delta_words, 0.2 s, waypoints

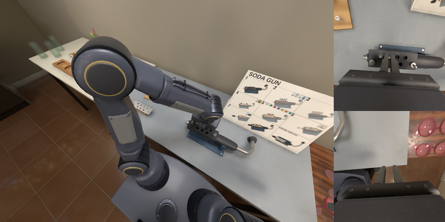R 512 438 -49, 0 100 0, 84 0 -54, 20. L 184 510 281, 16 96 25, 84 0 -54, 6. Base. Head 33 54. Camera 620, 0 81 58, 100 0 0

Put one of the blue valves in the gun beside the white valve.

R right 0 L up 1 tipleft 1 open 13 B500500500
